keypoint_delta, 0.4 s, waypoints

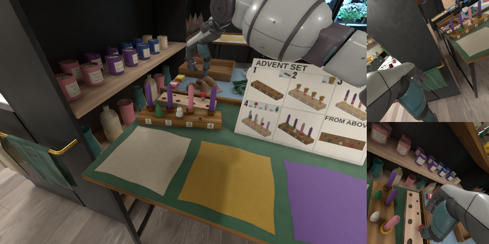R 65 233 676, 11 99 9, -64 0 77, 46, tips 21 25 153, 30 91 155, 6 91 155. L -582 291 186, 0 100 0, -7 0 -100, 119, tips 21 13 152, 30 -130 154, 6 -130 154. Base. Head 4 37. Camera 445, 0 60 80, 100 0 0

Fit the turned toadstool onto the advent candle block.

R531523532499499489507499506t500498500i500502500m500501500 L500500500 B500500500 E500500
